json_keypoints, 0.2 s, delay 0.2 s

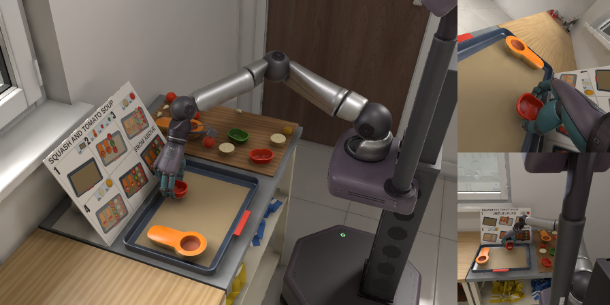R 567 351 49, 0 0 -100, 1 100 0, 52, tips 15 12 125, 23 80 125, 6 78 125, -10 41 59, -22 41 54. Base. Camera 33 1331 1080, 27 -73 -63, -93 -36 1
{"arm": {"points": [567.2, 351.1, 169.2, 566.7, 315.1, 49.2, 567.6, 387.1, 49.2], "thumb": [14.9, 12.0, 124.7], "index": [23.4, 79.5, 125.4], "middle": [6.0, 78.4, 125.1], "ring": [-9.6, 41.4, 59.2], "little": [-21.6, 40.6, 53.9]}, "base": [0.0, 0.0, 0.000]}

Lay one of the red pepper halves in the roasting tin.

{"arm": {"points": [566.5, 351.2, 150.6, 566.1, 322.7, 30.6, 566.8, 379.8, 30.6], "thumb": [15.2, 17.9, 124.5], "index": [22.9, 76.3, 125.0], "middle": [6.0, 76.1, 124.6], "ring": [-9.6, 41.5, 59.0], "little": [-21.4, 40.6, 53.8]}, "base": [0.0, -0.2, 0.000]}
